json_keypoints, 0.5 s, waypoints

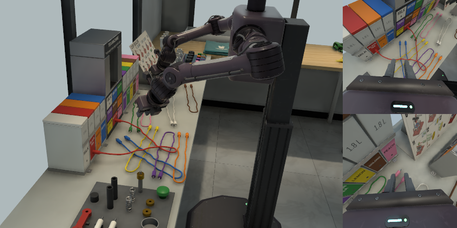R 526 -393 888, 43 -39 -81, -67 -74 0, 24. L 442 301 1015, 44 -51 -74, -76 -64 -1, 24. Base. Camera 200 1526 1620, 10 -89 -44, -99 -13 5
{"right": {"points": [473.7, -346.7, 985.3, 540.4, -377.1, 887.8, 511.0, -409.6, 887.7]}, "left": {"points": [389.9, 362.0, 1103.5, 425.5, 286.4, 1014.7, 459.4, 315.0, 1015.0]}, "base": [0.0, 0.0, 0.000]}

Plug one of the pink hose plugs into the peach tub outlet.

{"right": {"points": [523.6, -342.5, 932.0, 576.7, -391.9, 833.9, 538.5, -413.4, 833.9]}, "left": {"points": [389.9, 361.4, 1103.7, 425.5, 285.8, 1014.8, 459.4, 314.3, 1015.1]}, "base": [0.1, 0.0, 0.000]}
